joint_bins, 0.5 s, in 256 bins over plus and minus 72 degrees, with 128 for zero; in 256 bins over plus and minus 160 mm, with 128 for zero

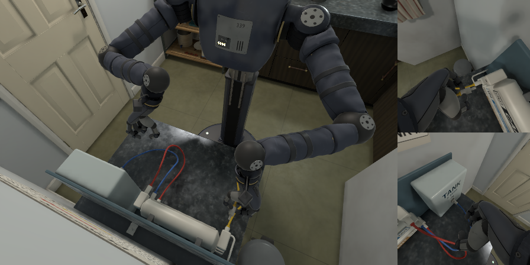R joints 66 33 -67 113 46 -115 146, 530 -135 254, 26 33 -91, 27 -93 -26, 20, tips 17 22 106, 17 71 108, 6 44 74, -10 40 66, -22 40 59. L joints 64 41 -68 95 53 -93 151, 605 209 194, 36 -45 -82, 2 -87 49, 2, tips 18 -34 106, 19 -57 108, 6 -46 62, -10 -44 55, -22 -42 50. Torso joints 819. Base. Camera 783 214 855, -49 -27 -83, -44 90 -4

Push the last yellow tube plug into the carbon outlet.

128 128 128 128 128 128 128 53 128 128 128 128 128 128 128 128 128 128 128 128 128 128 128 128 127 128 125 128 128 127 0 128 128 128 128 128 128 128 128 128 128 128 128 128 128 128 128 128 128 128
